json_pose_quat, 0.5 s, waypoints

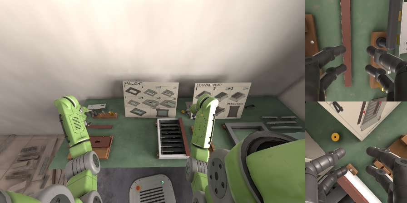R 460 -373 129, 34 -16 -93, -78 -60 -18, 33, tips 18 -24 146, 18 25 147, -18 24 147, -18 -24 146. L 563 370 110, 25 9 -97, 95 -20 22, 33, tips 18 24 147, 18 -24 147, -18 -24 146, -18 25 146. Base. Camera 110 -13 744, 64 -12 -76, -18 -98 0
{"right": {"position": [0.460, -0.373, 0.129], "rotation": [0.005, -0.873, 0.449, -0.191], "gripper": 0.033, "thumb": [0.018, -0.024, 0.146], "index": [0.018, 0.025, 0.147], "middle": [-0.018, 0.024, 0.147], "ring": [-0.018, -0.024, 0.146]}, "left": {"position": [0.563, 0.370, 0.110], "rotation": [0.045, 0.766, 0.629, 0.124], "gripper": 0.033, "thumb": [0.018, 0.024, 0.147], "index": [0.018, -0.024, 0.147], "middle": [-0.018, -0.024, 0.146], "ring": [-0.018, 0.025, 0.146]}, "base": [0.000, 0.000, 0.000]}

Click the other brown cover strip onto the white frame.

{"right": {"position": [0.460, -0.374, 0.129], "gripper": 0.032, "thumb": [0.018, -0.023, 0.146], "index": [0.018, 0.024, 0.147], "middle": [-0.018, 0.025, 0.146], "ring": [-0.018, -0.023, 0.146]}, "left": {"position": [0.557, 0.366, 0.076], "rotation": [0.001, 0.771, 0.636, 0.004]}}
